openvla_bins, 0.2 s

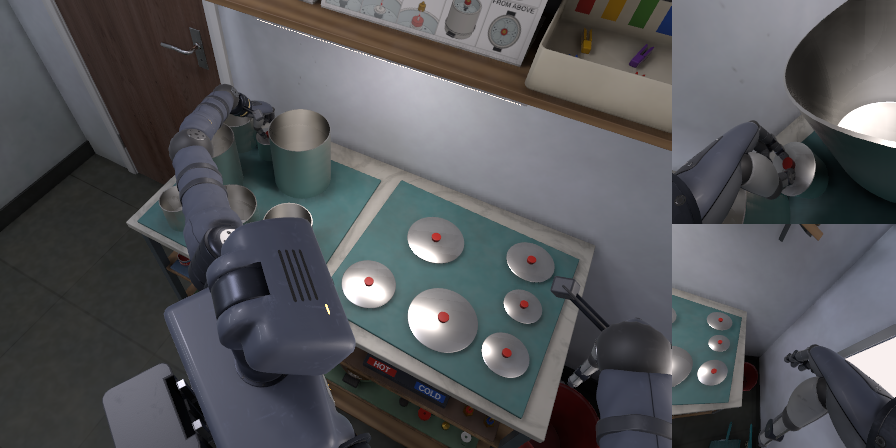R 399 203 696, -1 59 81, 86 -41 31, 96, tips 15 -12 123, 21 106 124, 4 106 125, -13 107 122, -28 104 102. L -217 -289 1472, 5 60 80, -61 65 -45, 4, tips 15 -34 123, 15 -62 125, 7 -45 63, -10 -43 56, -22 -42 51. Base. Camera 1113, 1 -59 -80

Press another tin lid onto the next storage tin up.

128 128 128 128 128 128 255 128 128 128 128 128 128 128 128 128 128 128 128 128 128 128 127 116 118 129 129 124 0 128 128 128 128 128 128 128 128 128 128 128 128 128 128 128 128 128 128
